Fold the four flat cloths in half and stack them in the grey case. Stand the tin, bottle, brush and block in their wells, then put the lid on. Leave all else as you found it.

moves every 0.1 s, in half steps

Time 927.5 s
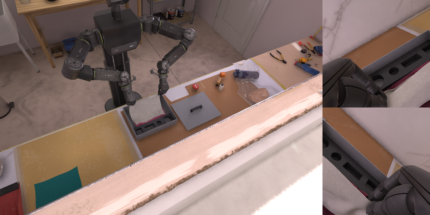C556 R472771439503600501548500412000t512537605i520543606m504541606r489538602l477540592e395692437 L517771462474596487457500590000t513465606i517458605m504461606r490462602l477460592e564712547

R490534517e513516498 L491534516501500498500
R492534514e508520498 L493534512502500497500
R495534509e508524498 L495532509
R498530503e510524499 L497530505
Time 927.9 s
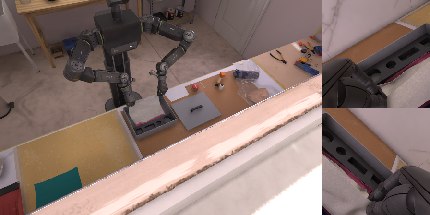C556 R471777442503600501548500413000t512537605i520543606m504541606r489538602l477540592e396696437 L516777464475596488457500590000t513465606i517458605m504461606r490462602l477460592e564715547

R500526500e510518499 L499526502501500498500
R501522498 L501522498
R499518497 L502518497501500498500
R499514497 L501514498
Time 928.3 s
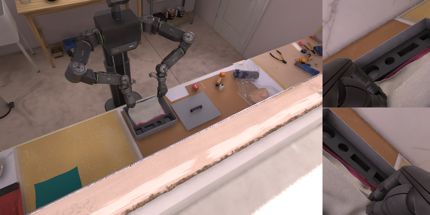C556 R471781441503600502548500412000t512537605i520543606m504541606r489538602l477540592e398698437 L516781464475596489457500590000t513465606i517458605m504461606r490462602l477460592e563717546

R499510497 L501512498501500498500
hold
hold
hold
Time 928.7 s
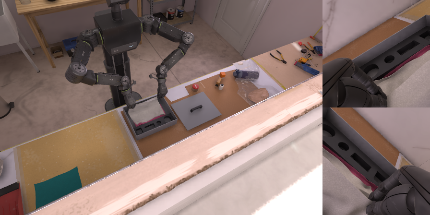C556 R471783441503600501548500413000t512537605i520543606m504541606r489538602l477540592e398699437 L516783464476596489457500590000t513465606i517458605m504461606r490462602l477460592e563718546

R499500502
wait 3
R499500497502500501500 L499500497501500498500
R500502496e494506499 L501500494
R503502490505500503500e491512499 L504502489504500498500
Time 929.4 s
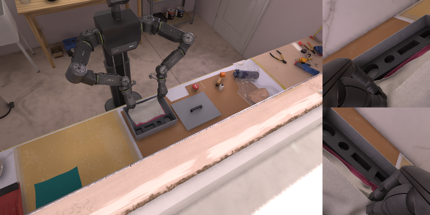C556 R471783441503600502548500412000t512537605i520543606m504541606r489538602l477540592e398700437 L516783463476597489457500590000t513465606i517458605m504461606r490462602l477460592e563718545

R505504487507500504500e494516499 L505504484507500500500
R508508479509500505500e498510499 L507508481510502499500
R511510476509500505500e507504500 L509510477510502499500e491486464
R512514475510500506500e514500499 L511512474512502500500e488486461
